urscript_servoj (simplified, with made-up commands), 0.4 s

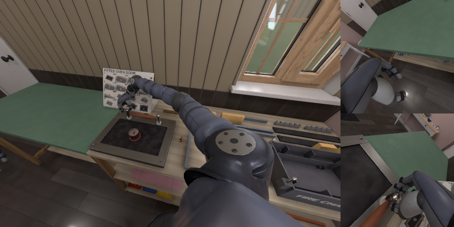R joints 68 38 -56 48 90 -66 -47, 697 -330 97, -1 -1 -100, 70 71 -1, 16, tips 15 30 123, 24 63 125, 5 60 124, -10 40 62, -21 39 56. L joints 74 29 -63 61 59 -63 16, 739 207 153, 0 0 -100, -97 22 0, 29, tips 15 -24 125, 24 -69 125, 6 -69 126, -10 -40 66, -21 -39 60. Torso joints 657. Base. Head -51 42. Camera 104 -64 595, 47 -57 -67, -77 -63 0
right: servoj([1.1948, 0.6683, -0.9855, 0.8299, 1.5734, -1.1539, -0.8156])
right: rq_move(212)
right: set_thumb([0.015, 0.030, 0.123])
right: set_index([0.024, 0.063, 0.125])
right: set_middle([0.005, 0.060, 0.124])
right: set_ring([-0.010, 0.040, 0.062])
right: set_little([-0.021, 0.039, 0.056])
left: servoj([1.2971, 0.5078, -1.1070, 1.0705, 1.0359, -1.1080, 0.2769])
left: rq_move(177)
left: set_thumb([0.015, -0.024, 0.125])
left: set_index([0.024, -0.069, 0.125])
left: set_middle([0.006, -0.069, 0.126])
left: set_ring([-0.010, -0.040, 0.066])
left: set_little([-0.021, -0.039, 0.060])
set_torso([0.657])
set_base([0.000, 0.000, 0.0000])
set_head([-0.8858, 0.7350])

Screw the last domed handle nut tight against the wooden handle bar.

right: servoj([1.0769, 0.7519, -0.9552, 1.2147, 1.0052, -1.0541, 0.2310])
right: rq_move(253)
right: set_thumb([0.019, 0.063, 0.109])
right: set_index([0.022, 0.045, 0.119])
right: set_middle([0.005, 0.045, 0.117])
right: set_ring([-0.010, 0.040, 0.058])
right: set_little([-0.021, 0.039, 0.053])
left: servoj([1.2971, 0.5073, -1.1066, 1.0677, 1.0370, -1.1071, 0.2747])
left: rq_move(176)
left: set_ring([-0.010, -0.040, 0.065])
left: set_little([-0.021, -0.039, 0.059])
